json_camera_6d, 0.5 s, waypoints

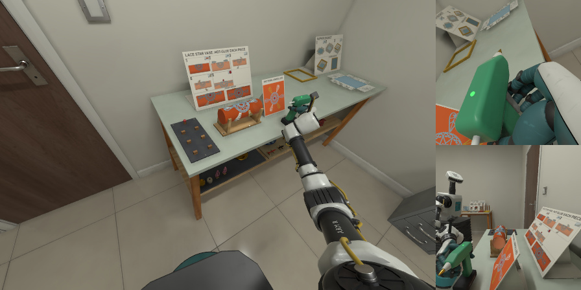R 417 -197 763, -22 -45 86, 98 -8 20, 53, tips 15 6 124, 21 74 125, 4 74 125, -13 70 121, -28 69 109. Base. Camera 502, 6 -67 -74
{"arm": {"position": [0.417, -0.197, 0.763], "rotation": [0.021, -0.888, -0.460, 0.975, -0.083, 0.204], "gripper": 0.053, "thumb": [0.015, 0.006, 0.124], "index": [0.021, 0.074, 0.125], "middle": [0.004, 0.074, 0.125], "ring": [-0.013, 0.070, 0.121], "little": [-0.028, 0.069, 0.109]}, "base": [0.000, 0.000, 0.000]}

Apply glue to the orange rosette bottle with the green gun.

{"arm": {"position": [0.417, -0.200, 0.759], "rotation": [0.021, -0.888, -0.460, 0.975, -0.083, 0.204], "gripper": 0.037, "thumb": [0.015, 0.012, 0.124], "index": [0.021, 0.071, 0.125], "middle": [0.004, 0.072, 0.125], "ring": [-0.013, 0.068, 0.121], "little": [-0.028, 0.071, 0.109]}, "base": [0.000, 0.000, 0.000]}
